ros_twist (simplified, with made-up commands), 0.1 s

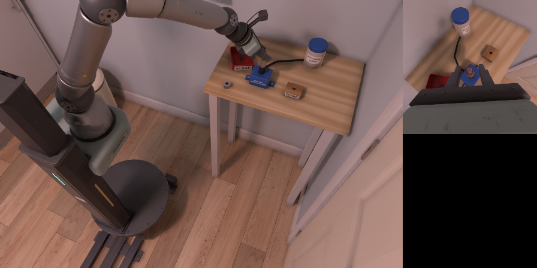R 445 -494 143, 42 -51 -75, -77 -63 0, 42. Base. Camera -360 -642 890, 48 25 -84, 40 -92 -5

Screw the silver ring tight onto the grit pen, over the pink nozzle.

twist: {linear: {x: -0.055, y: 0.078, z: 0.013}, angular: {x: 0.35, y: 0.27, z: 0.00}}
gripper: {position: 0.042}
cmd_vel: {linear: {x: 0.000, y: 0.000}, angular: {z: 0.00}}
